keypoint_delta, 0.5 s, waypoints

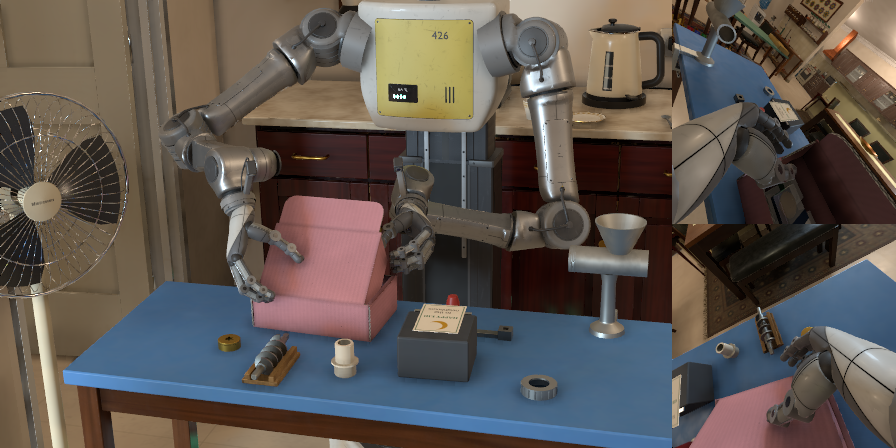R -127 745 1856, 77 59 -22, -59 55 -59, 74, tips 11 6 134, 25 96 136, 7 96 135, -11 97 131. L 68 732 1916, -69 27 -68, -73 -17 67, 25, tips 15 -30 134, 25 -71 136, 7 -71 135, -11 -72 131. Base. Camera 854, -1 33 94, 100 4 0

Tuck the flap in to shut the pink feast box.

R501500501502499502496503496t500499500i500500500m500500500r500500500 L472483542522538494492517516t502491500i500512500m500510500r500510500 B500500500
